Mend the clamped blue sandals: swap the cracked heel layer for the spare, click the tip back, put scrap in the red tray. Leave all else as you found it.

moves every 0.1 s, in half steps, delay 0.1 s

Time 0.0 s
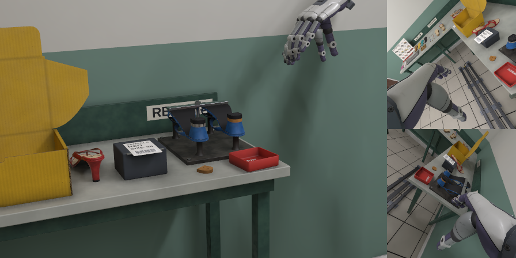C516 R588564674500600500407500463096t515488623i521606624m504606625r487607622l472604602e671463700 L569544566500600500593500537096t515512623i521394624m504394625r487393622l472396602e644525516

hold
B503500497
B511500488
B522500475
B534500462
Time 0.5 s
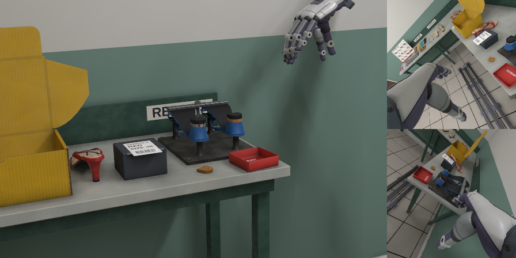C516 R588563676500600500406500465096t515488623i521606624m504606625r487607622l472604602e670463700 L567544568500600500594500535096t515512623i521394624m504394625r487393622l472396602e642525517

B544502451
B553504442
B560506435
B565509429
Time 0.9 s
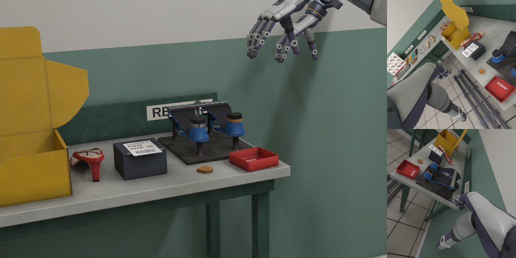C516 R582564687500600500402500480096t515488623i521606624m504606625r487607622l472604602e669463700 L545544584500600500598500520096t515512623i521394624m504394625r487393622l472396602e616525522

B567513426
B567517425
B564520427
B559522431
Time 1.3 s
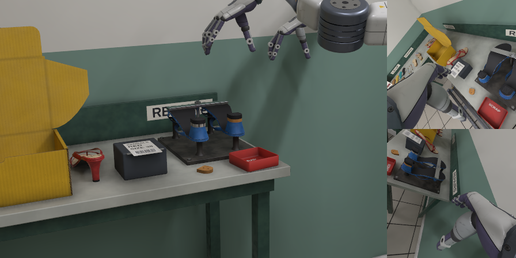C516 R579564700500600500400500501096t515488623i521606624m504606625r487607622l472604602e666463695 L520545607500600500600500499096t515512623i521394624m504394625r487393622l472396602e577525532

B552523438
B544522445
B535519455
B524515467
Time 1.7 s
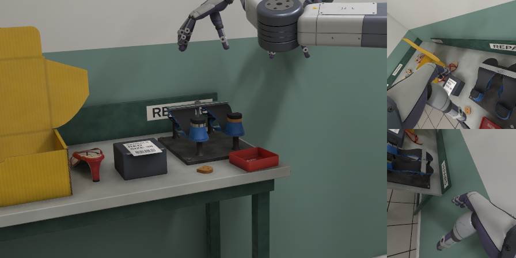C516 R580564707500600500402500518096t515488623i521606624m504606625r487607622l472604602e664463686 L506545625500600500598500482096t515512623i521394624m504394625r487393622l472396602e546525542

B515510480
B506504492
hold
hold
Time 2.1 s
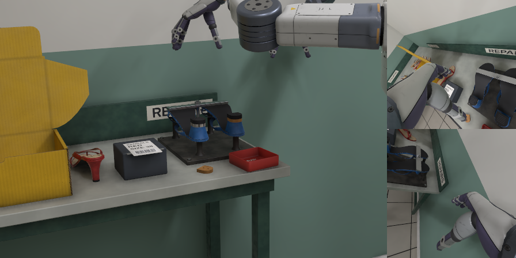C516 R580564708500600500403500523096t515488623i521606624m504606625r487607622l472604602e664463682 L503545630500600500597500477096t515512623i521394624m504394625r487393622l472396602e536525546

hold
hold
hold
hold
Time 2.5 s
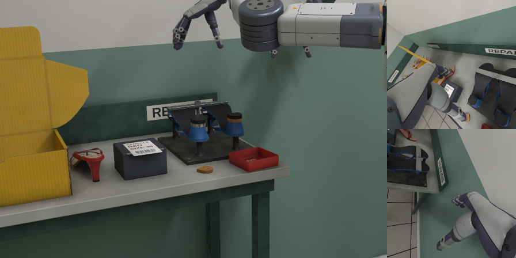C516 R581564708500600500403500523096t515488623i521606624m504606625r487607622l472604602e664463682 L503544630500600500597500477096t515512623i521394624m504394625r487393622l472396602e537525546

hold
hold
hold
Li501500500r500511501l500502501
Li502500500m501500500r500542494l502524507
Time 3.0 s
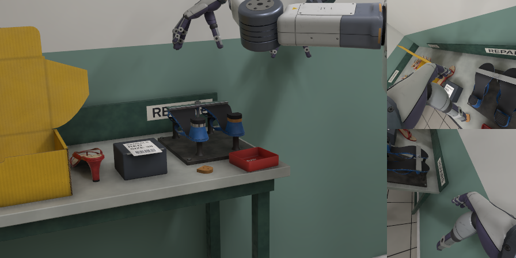C516 R581564708500600500403500523096t515488623i521606624m504606625r487607622l472604602e664463682 L503544630500600500597500477096t515512623i521394624m504394625r487393622l472396602e537525546

Li502500500m502500500r502563467l506554496
Lr503550448l507561468
Lr502523457l505538455
Ll501510466
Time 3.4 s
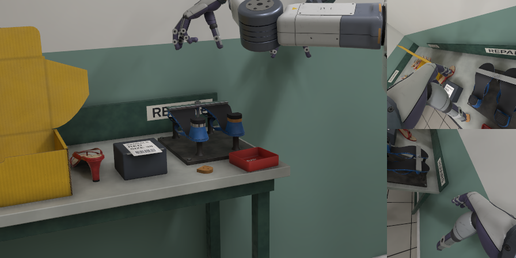C516 R581564708500600500403500523096t515488623i521606624m504606625r487607622l472604602e664463682 L503544630500600500597500477096t515512623i523394624m506394625r489457590l477451597e537525546

Ll500499484
Lt500499500i501501500m500501500r500499495
L500510498500506500500t500488501i501515501m500512500l501500496
L500526496500518500500i500515501
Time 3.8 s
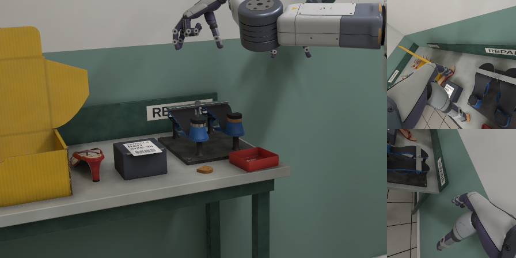C516 R581564708500600500403500523096t515488623i521606624m504606625r487607622l472604602e664463682 L503544630500600500597500477096t515512623i523395624m506394625r490461569l478461561e537525546

L499552492500536500500t500486501i500513500m500512500
L497574488500556500500t500489500i500505500m500511500
L496592484500568500500t500494500i500505500m500505500
L496600482500572500500t500496500m500505500
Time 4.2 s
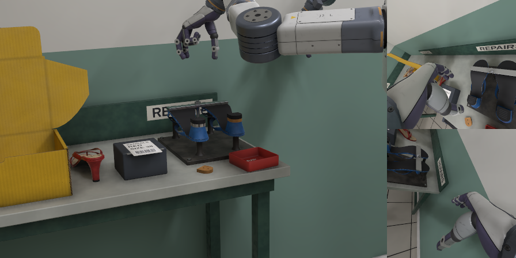C516 R581564708500600500403500523096t515488623i521606624m504606625r487607622l472604602e664463682 L503553629500600500590500456070t515496625i524412625m506409625r490460566l479461559e535532540

L498602482500574498500t500494500i500503500
L498600484502574498500t501483499i499507500m500508499r500500497l500500498e505558448
L497588486502564500500t500493500i500504500m500503500r500500499l500500499
L497578488502548500500t500505500i500498500m500499500r500500501l500500501
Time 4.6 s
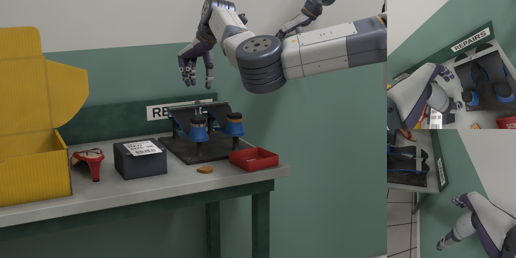C516 R581564708500600500403500523096t515488623i521606624m504606625r487607622l472604602e664463682 L503573626500600500557499418056t515487624i524416625m506415625r490460565l479461559e535546528

L499558492500530500500
L498542496r500500501
L500524500
hold
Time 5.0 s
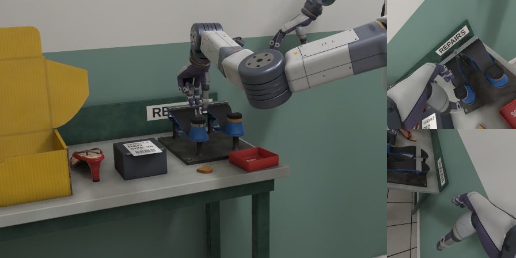C516 R581564708500600500403500523096t515488623i521606624m504606625r487607622l472604602e664463682 L502585624500600500536500407061t515491624i524415625m506415625r490460566l479461560e536552525

hold
hold
L498516502t500494500i500505500m500505500
L496532504
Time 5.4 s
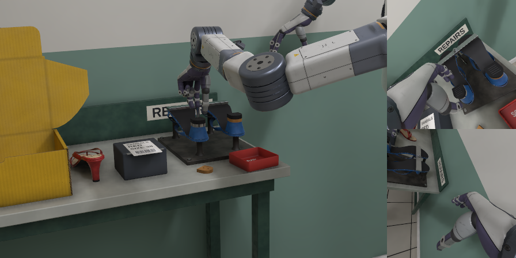C516 R581564708500600500403500523096t515488623i521606624m504606625r487607622l472604602e664463682 L502587624500600500537500407062t515491624i524415625m506415625r490460566l479461560e536553525

L496542502i500505500m500505500
L496538502t500496500i500505500m500505500
L498530500t500496500i500505500m500505500
L500522500t500496500i500505500m500505500
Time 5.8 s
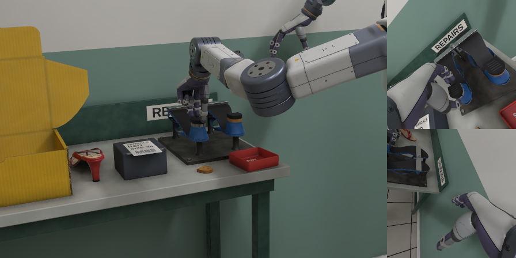C516 R581564708500600500403500523096t515488623i521606624m504606625r487607622l472604602e664463682 L501594624500600500537500407048t515485624i524422625m506422625r490460566l479461560e538556525

Lt500496500i500505500m501505500
Lt500496500i500505500m501505500
Lt500496500i500505500m500505500
Lt500496500i500505500m500505500
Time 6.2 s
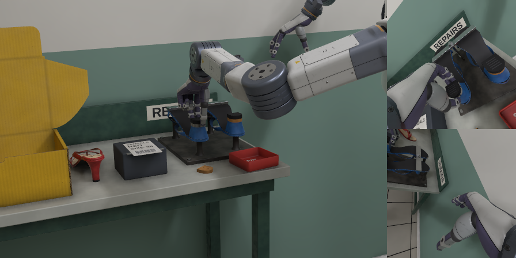C516 R581564708500600500403500523096t515488623i521606624m504606625r487607622l472604602e664463682 L501596624500600500537500407037t515480624i524428625m507428625r490460566l479461560e538557525

L500500500t500499500i500500499m499500500
Lt501483496i499508498m500508497r500500498l500500499
Lt503466488i498517495m499516493r500500497l501500497
Lt505455479i497524492m499522490r500500497
Lt504457481r500500497l501499497
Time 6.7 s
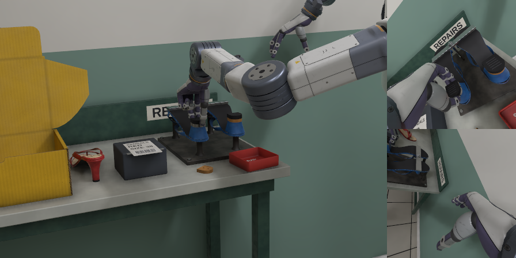C516 R581564708500600500403500523096t515488623i521606624m504606625r487607622l472604602e664463682 L501596624500600500537500407032t516477624i523430625m506430625r490460564l479461558e538557525

Lt504457480i498524492m499523490r500500497
Lr500500497l500500498
Lm500523491r500500497l500500498
hold
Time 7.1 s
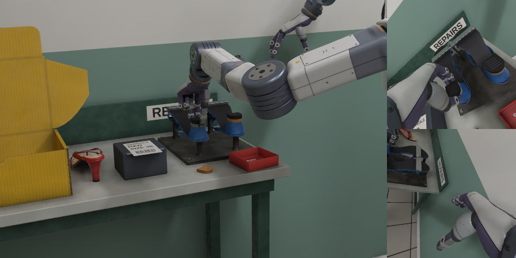C516 R581564708500600500403500523096t515488623i521606624m504606625r487607622l472604602e664463682 L502596624500600500537500407031t516476624i524430625m505430625r490460561l479460555e538557525

L500498498r500499497l500499498
L500496496
L502492496
L502486496m498523490r500499498l500499498
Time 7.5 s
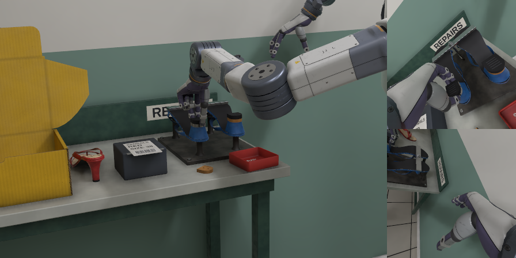C516 R581564708500600500403500523096t515488623i521606624m504606625r487607622l472604602e664463682 L501596624500600500537500407031t516476624i524430625m507429625r490459558l478459553e538557525

L502482496
L500478496
L500474496i497526491m499524489r499498499
L500470496
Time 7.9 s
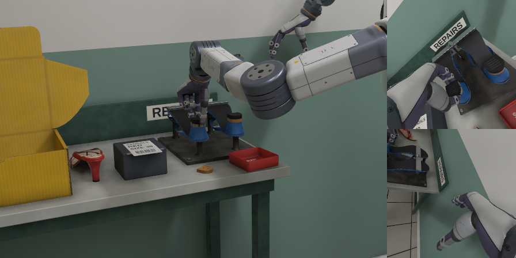C516 R580564708500600500403500523096t515488623i521606624m504606625r487607622l472604602e664463682 L501595624500600500537500407031t516476624i524429625m506429625r490458556l478458551e538557525

L504486498
hold
hold
hold
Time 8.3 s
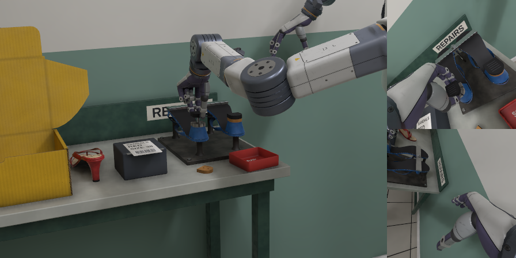C516 R581564708500600500403500523096t515488623i521606624m504606625r487607622l472604602e664463682 L502592623500600500537500407031t516476624i525430625m505430625r490457556l478458551e537555524

hold
L500500500
hold
L498492498t502463485i496520494m501519492
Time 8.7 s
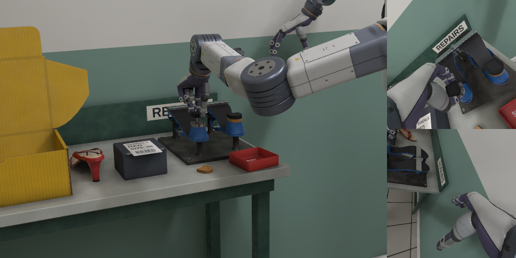C516 R581564708500600500403500523096t515488623i521606624m504606625r487607622l472604602e664463682 L502592623500600500537500407031t516476624i525430625m505430625r490457556l478458551e537555524

L497474490t501470490i497516495m501516494
L491472465t501475492i498514496m501513495
L484490432t501478494i499512497m500512496e498494440
L479520408t501480495i498510498m499510497
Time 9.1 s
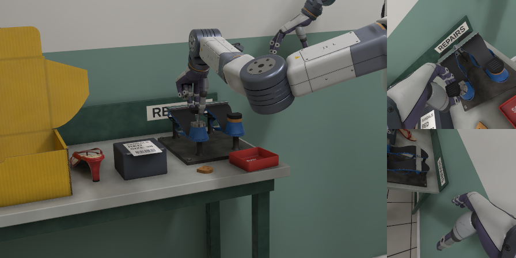C516 R581564708500600500403500523096t515488623i521606624m504606625r487607622l472604602e664463682 L501588619500600500537500407032t514477624i524431625m507430625r490457556l478458551e537554522

L475544399t502482496
L477560405t502482496i499508498m499509497
L478568414t502483496
L483572426t502484496m500508497
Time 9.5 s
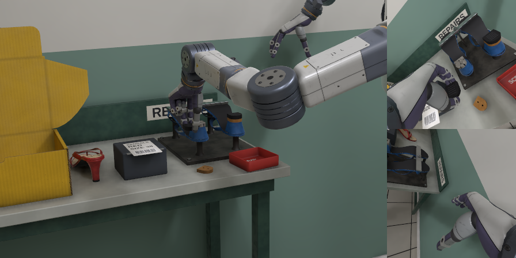C516 R581564708500600500403500523096t515488623i521606624m504606625r487607622l472604602e664463682 L496597601500600500537500407033t514478624i523431625m506430625r490457556l478458551e539557507

L486574436i499507499m500508498
L489572451m500507498
L491568465t502485497
L494560477
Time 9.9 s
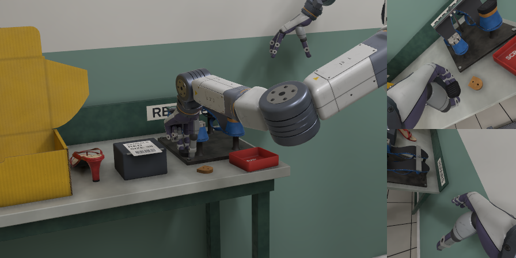C516 R581564708500600500403500523096t515488623i521606624m504606625r487607622l472604602e664463682 L493611589500600500536500407033t514478624i523430626m507430625r490457556l478458551e544563497

L497552488e509514495
L500542496
L500530500
L502520502
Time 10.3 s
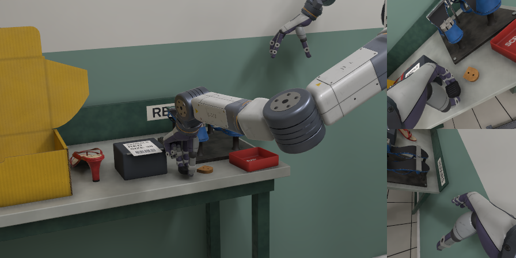C516 R581564708500600500403500523096t515488623i521606624m504606625r487607622l472604602e664463682 L493621586500600500537500407033t515478624i523430626m507430625r490457556l478458551e546567496

hold
hold
hold
Lt501493499i500504499m500504499
L500500500t500501500i500501500m500501500
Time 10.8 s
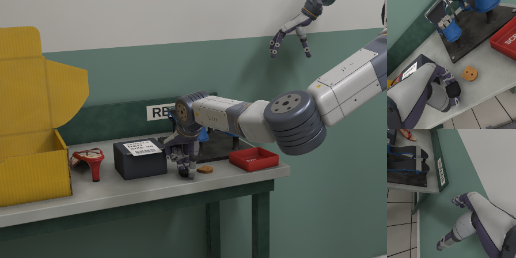C516 R581564708500600500403500523096t515488623i521606624m504606625r487607622l472604602e664463682 L493622587500600500537500407033t515478624i523431626m507430625r490457556l478458551e546568497

L500498500t500502500i500498500m500498500
L500494500t500503500i500495500m500495500
L500478500t500509500i500487500m500488500r500501502l500501501
L500456502t500512500i500485500m500487500r501503503l501503503
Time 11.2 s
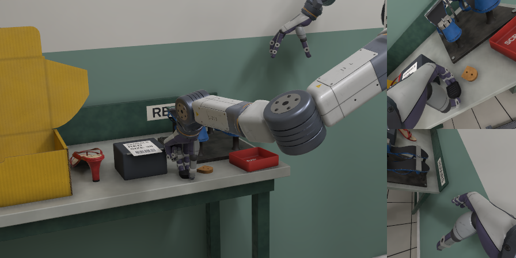C516 R581564708500600500403500523096t515488623i521606624m504606625r487607622l472604602e664463682 L493622587500600500537500407040t515482624i523427626m507426625r490457556l478458551e546567497

L501426512t500509500i500490500r500502506l501502505
L506406527m499496500r500501504
L510398547t500501500l500500502
L514406564r500500502l500500502
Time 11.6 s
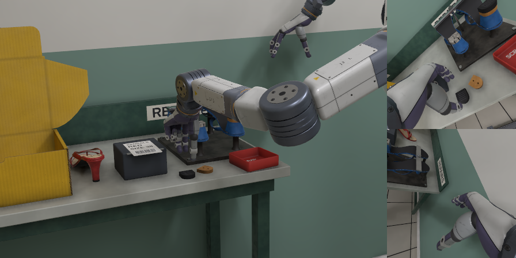C516 R581564708500600500403500523096t515488623i521606624m504606625r487607622l472604602e664463682 L494607590500600500537500407062t515492624i523415626m506415625r490459561l479461556e544563497

L519416580e470462557
L520426590r500500502e471460570
L521438598r500500502l501500502
L523450601r500500502
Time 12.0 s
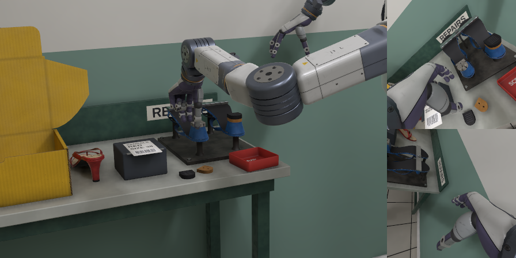C516 R581564708500600500403500523096t515488623i521606624m504606625r487607622l472604602e664463682 L497590606500600500537500407062t514492624i523415626m506415625r490459563l478461557e538556507

L521472594r500500502
L519492580r500500502l500500501
L511514549
L504524520
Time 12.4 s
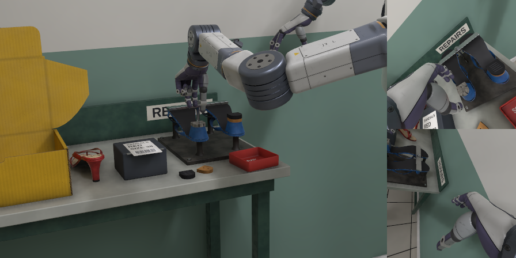C516 R581564708500600500403500523096t515488623i521606624m504606625r487607622l472604602e663463682 L501586623500600500536499407062t515492624i523415626m506415625r490460566l479461559e536552523

L500522502
hold
hold
hold
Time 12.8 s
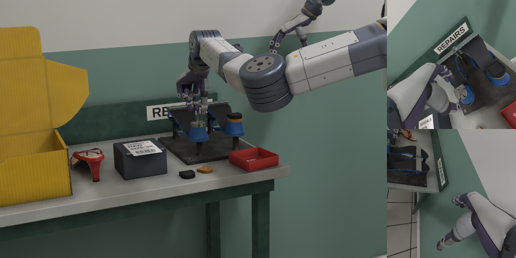C516 R581564708500600500403500523096t515488623i521606624m504606625r487607622l472604602e664463682 L501589624500600500537500407062t515492624i523415626m506415625r490460566l478461560e537553526

L500516500t500495500i500504500m500505500
L500532498
L500540498t500495500i500504500m500505500
L498534500t500496500i500504500m500505500
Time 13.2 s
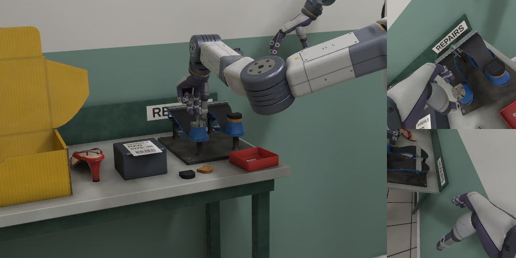C516 R581564708500600500403500523096t515488623i521606624m504606625r487607622l472604602e664463682 L501593624500600500537500407055t515488624i523418626m506419626r490460566l478461560e537555525

L500528500t500496500i500505500m500505500
L500520500t500496500i500505500m500505500
Lt500496500i500505500m500505500
Lt500496500i500506500m500505500
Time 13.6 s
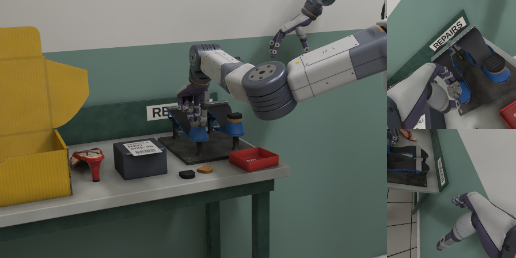C516 R581564708500600500403500523096t515488623i521606624m504606625r487607622l472604602e664463682 L501598624500600500537500407044t515484624i523424626m506425626r490460566l478461560e538558525

Lt500496500i500506500m500505500
Lt500496500i500506500m500505500
Lt500496500i500506500m500505500
Lt500499500i500502500m500501500
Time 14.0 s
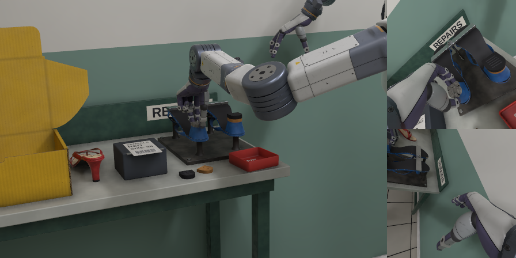C516 R581564708500600500403500523096t515488623i521606624m504606625r487607622l472604602e664463682 L501598624500600500537500407034t515480625i523430626m506431626r490460566l478461560e538558525

Lt501495499i500503499m500502499r500500499
Lt501490498i500505498m500504498r500500497l501500497
Lt501491498
L500490500t501491498i499506498m500506498r500500497
L500468500i499506499r500500497l501499497
L517452494
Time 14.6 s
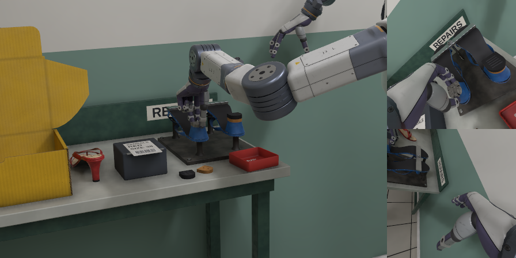C516 R581564708500600500403500523096t515488623i521606624m504606625r487607622l472604602e664463682 L501598624500600500537500407033t515479624i524431625m506431625r490460563l479461557e538558525

L544452480r500500497l500500498e491482465
L571474467500496500500r500500497l500500498
L588502458500488500500
L595530455500470500500m500504499r500499497l500499498
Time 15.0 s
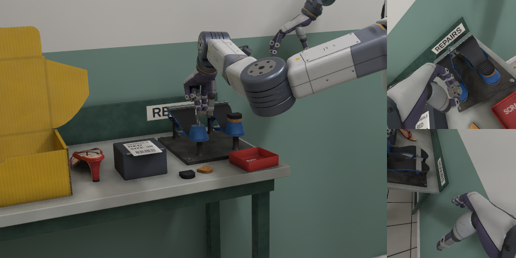C516 R581564708500600500403500523096t515488623i521606624m504606625r487607622l472604602e664463682 L506590622500600500537500407033t515479624i524431625m506432625r490460560l479460554e537555520

L597544455498442498500
L592552459498420498500
L590556462500410500500r499499499l500499499
L579558467500414500500
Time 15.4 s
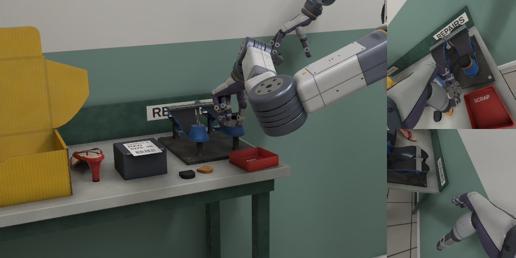C516 R581564708500600500403500523096t515488623i521606624m504606625r487607622l472604602e664463682 L527597612500600500566499425033t515479624i524431625m506431625r490459557l479459552e541564512

L567558472500424500500
L544554480500444500500r500498499
L521546490498470500500
L506532497
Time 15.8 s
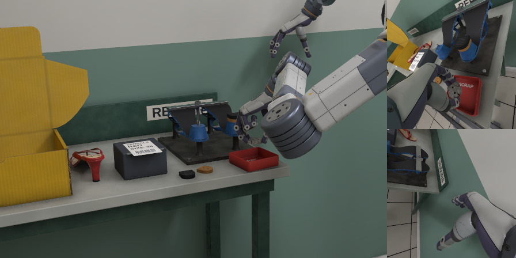C516 R581564708500600500403500523096t515488623i521606624m504606625r487607622l472604602e664463682 L540608606500600501594500467033t515479624i524431625m506431625r490458556l478459551e549577517

L500516500
hold
hold
hold
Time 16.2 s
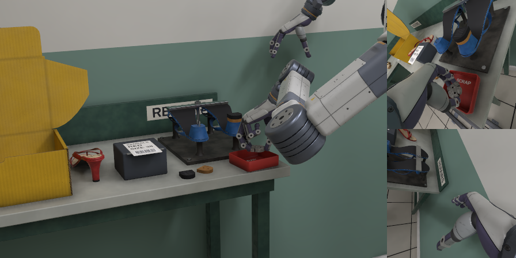C516 R581564708500600500403500523096t515488623i521606624m504606625r487607622l472604602e664463682 L541612606500600500596500471033t515479624i524431625m506431625r490457556l478459551e550579517

L500514502
L502528502
L504536502
L502532502e506506499
L502526502e504504498
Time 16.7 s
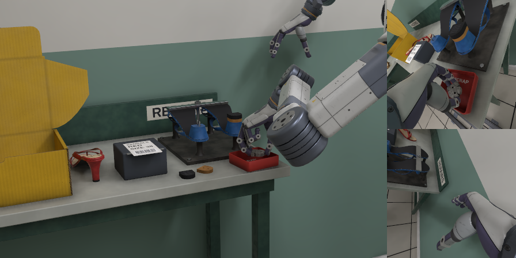C516 R581564708500600500403500523096t515488623i521606624m504606625r487607622l472604602e664463682 L541616606500600500596500471033t515479624i524431625m506431625r490457556l478459551e552581517

L500518500e504502498
L500514500e504504498
L500508500
L500504500
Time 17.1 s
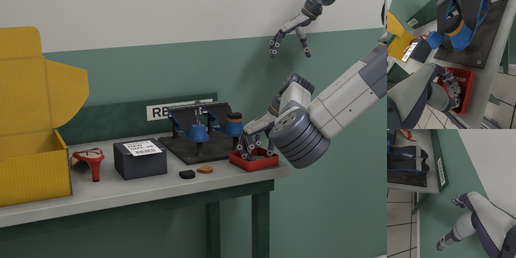C516 R581564708500600500403500523096t515488623i521606624m504606625r487607622l472604602e664463682 L542620606500600500596500471033t515479624i524431625m506431625r490457556l478459551e553581517

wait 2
L500498500t500495499i500503499m500502499
Lt501500500i500501500m500501500
L500496500t500502500i500498500m500498500
L500494500t500504500i500495500m500495500
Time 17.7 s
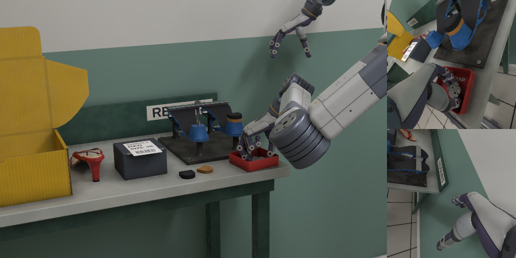C516 R581564708500600500403500523096t515488623i521606624m504606625r487607622l472604602e664463682 L542621606500600500596500471034t515481624i524431625m506431625r490457556l478459551e553582517

L500476500t500510500i500487500m500486500r500501502l500501501
L496458500t500512500i500485500m500485500r500502505l501503503
L473440493500504500500t500508500i500489500r500501504l501502505
L445438483500510500500t500503500i500496500r500502506
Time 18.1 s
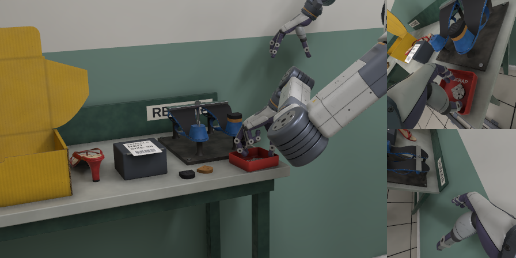C516 R581564708500600500403500523096t515488623i521606624m504606625r487607622l472604602e664463682 L541615606500600500596500471059t515491624i524417626m506417626r490458559l478461553e552581517

L416450474500520500500r500501505l500500502e467450451
L399470468500528500500r500501504l500500502e472448437
L387488465500534500500e478450432
L389500467500536500500r500500502l501500502
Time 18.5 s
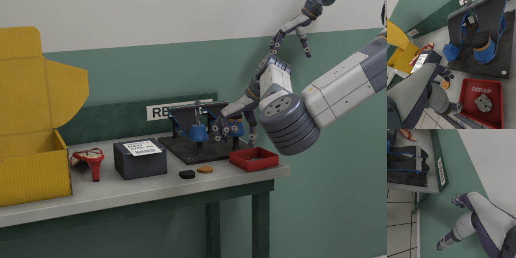C516 R581564708500600500403500523096t515488623i521606624m504606625r487607622l472604602e664463682 L524607601500600500590500457062t515492624i524415626m506414625r490460565l478461557e546572510

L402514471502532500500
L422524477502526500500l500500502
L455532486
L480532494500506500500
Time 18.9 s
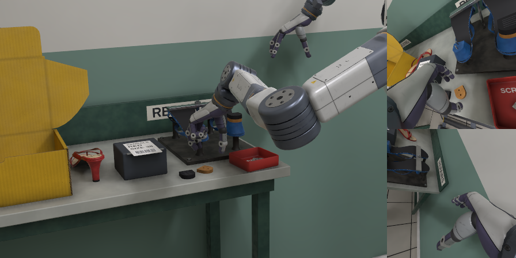C516 R581564708500600500403500523096t515488623i521606624m504606625r487607622l472604602e664463682 L506609596500600500580500440062t515492624i524415626m506414625r490460566l479461559e544566500

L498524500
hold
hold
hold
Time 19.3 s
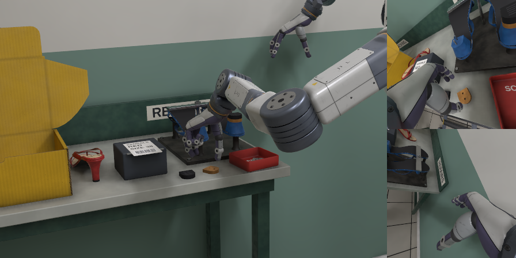C516 R581564708500600500403500523096t515488623i521606624m504606625r487607622l472604602e664463682 L505613596500600500579500439062t515492624i524415626m506414625r490460566l478461559e545567500

hold
L515498495
L529494493500502500500
L543492488500504500500
